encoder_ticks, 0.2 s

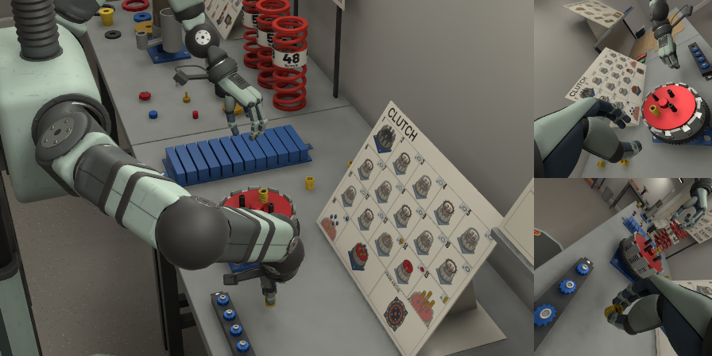R joints 120 72 28 120 25 -13 -124, 359 -254 54, 0 0 -100, 26 97 0, 11, tips 12 27 105, 20 51 106, 5 51 105, -8 34 50. L joints 143 -10 -12 128 -53 10 -46, 420 70 192, -2 -18 -98, -64 76 -12, 30, tips 12 -18 104, 20 -61 106, 6 -61 105, -8 -34 55. Torso joints 698. Base. Camera 7 -1276 1054, 27 78 -57, 94 -33 -1
3410,2865,2363,3408,2337,1899,643,11,12,27,105,20,51,106,5,51,105,-8,34,50,3672,1937,1909,3509,1442,2158,1529,30,12,-18,104,20,-61,106,6,-61,105,-8,-34,55,698,0,0,2048

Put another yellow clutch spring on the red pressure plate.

3452,2846,2399,3460,2375,1916,720,0,14,41,100,18,43,103,5,44,102,-8,34,48,3669,1933,1903,3507,1435,2159,1530,30,12,-18,104,20,-60,106,5,-60,105,-8,-34,55,699,0,0,2048
